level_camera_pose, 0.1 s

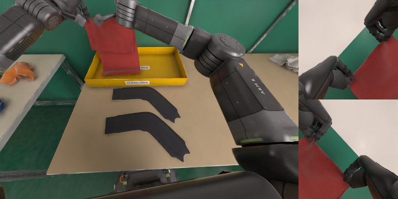R -115 182 600, -3 71 70, -29 -68 67, 0, tips 16 38 125, 22 51 126, 5 52 126, -13 47 121, -27 49 109. L -294 183 592, -3 71 70, -23 68 -70, 0, tips 16 -37 124, 21 -51 126, 5 -50 126, -13 -47 122, -28 -49 109. Base. Head -8 48. Camera 463, 2 83 55, 100 -2 0
R471545400497571570471432567000t500500500i500500500m500500500r500500500l500500500 L426546398497571570477568430000t500500500i500500500m500500500r500500500l500500500 B500500500 E500500

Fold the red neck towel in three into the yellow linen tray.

R471548403496570571471431566000t503535483i497479490m500488493r500500501 L426549401497570572478569431000t504467484i498519491m500510495r500499500
